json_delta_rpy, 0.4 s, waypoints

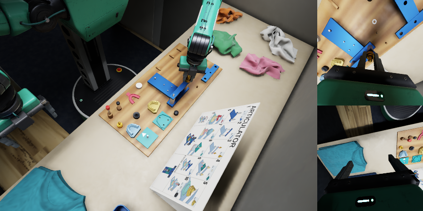R 429 -522 1086, 0 0 -100, 0 100 0, 110. L 604 57 907, 0 0 -100, 82 57 0, 22. Base. Camera 805 -488 1612, -26 42 -87, 77 63 7

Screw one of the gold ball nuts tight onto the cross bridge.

{"right": {"position": {"x": 0.0, "y": -0.3, "z": -0.4}, "rotation": {"roll": -0.1, "pitch": 0.0, "yaw": 0.0}}, "left": {"position": {"x": 0.0, "y": -1.0, "z": -0.5}, "rotation": {"roll": -0.3, "pitch": 0.5, "yaw": -51.3}, "grip": 0.00}}
